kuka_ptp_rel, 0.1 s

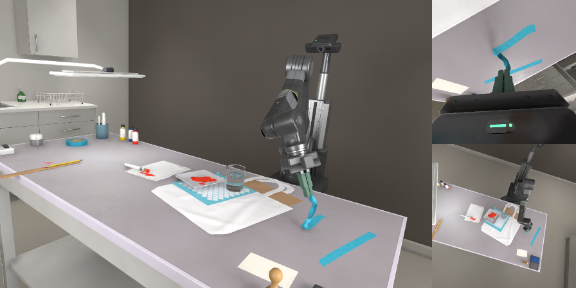R joints -9 39 77 -152 -60 118, 600 239 115, 4 41 -91, -85 49 18, 1. Torso joints 453. Camera 1458 490 450, -79 -57 -23, -59 80 7

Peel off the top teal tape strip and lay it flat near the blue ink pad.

PTP_REL {A1 -0.03, A2 -0.66, A3 1.29, A4 0.26, A5 1.54, A6 3.51}
GRIP(0.0)
